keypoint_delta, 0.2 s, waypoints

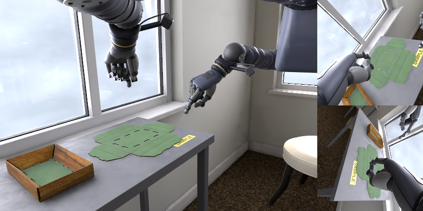R 131 228 818, -21 96 21, -86 -9 -50, 0, tips 33 78 95, 29 110 121, 5 40 64, -10 37 59, -22 38 55. L -85 123 657, 2 100 5, 34 4 -94, 0, tips 33 -78 94, 29 -110 121, 5 -40 64, -10 -37 59, -22 -38 54. Camera 1115, -1 25 97, 100 4 0

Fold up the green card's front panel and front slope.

R509515480492498506494498504t500500500m500500501r500501500l500500500 L500529506501501502507500503t500500500m500500500r500500500l500500501
